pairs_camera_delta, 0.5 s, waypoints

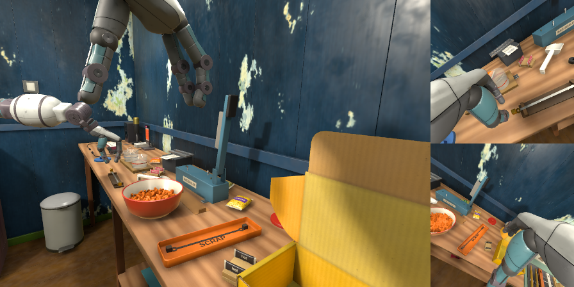R -92 -70 297, -2 98 18, 81 -9 58, 119, tips 21 -14 152, 30 130 154, 6 130 155. L -506 77 1044, -2 98 17, -78 9 -62, 8, tips 22 -38 153, 23 -78 155, 8 -54 93. Base. Camera 345, 2 -98 -18

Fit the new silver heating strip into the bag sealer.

R: position x=+0 y=+0 z=+0 thumb thumb_x=+0 thumb_y=+0 thumb_z=+0 | L: position x=+2 y=+28 z=-9 rotation rx=+0.1 ry=+0.1 rz=+0.1 grip=-1 thumb thumb_x=+0 thumb_y=+0 thumb_z=+0 index index_x=+0 index_y=+0 index_z=+0 middle middle_x=+0 middle_y=+0 middle_z=-1 | base forward=+0 left=+0 turn_left=+0.0
